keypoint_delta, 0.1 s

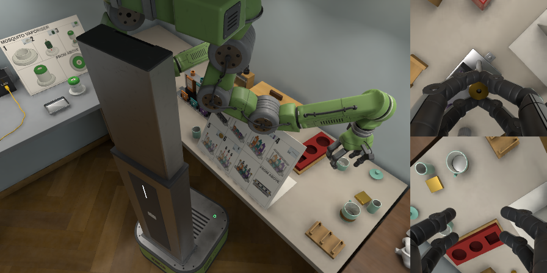R 464 803 599, 0 100 0, -99 0 -10, 56, tips 18 -36 146, 18 36 147, -18 36 147, -18 -36 146. L 69 888 1061, 0 100 0, -14 0 -99, 0, tips 19 6 146, 18 -5 147, -18 -6 146, -18 5 146. Base. Camera 1039, -1 75 66, 100 1 0

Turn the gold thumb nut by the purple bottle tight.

R500500500504500500495500499t500500500i500500500m500500500r500499500 L500499500499500499499500499t500494496i500513493m500511494r500487493 B500500500
